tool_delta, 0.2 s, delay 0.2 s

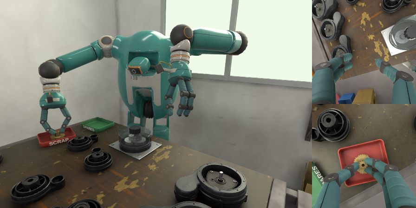R -385 291 651, 14 94 -30, -90 -1 -44, 10, tips 0 -19 145, 12 10 147, -12 7 146. L 63 166 520, -7 93 -36, -42 30 86, 54, tips 0 36 145, 12 -35 147, -12 -35 146. Base. Camera 325, 0 27 96, 100 -1 0

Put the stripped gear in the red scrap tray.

R511498458498499498531t500487500i500518500m500521500 L500500500500500500501t500501500i500500500m500499500 B500500500
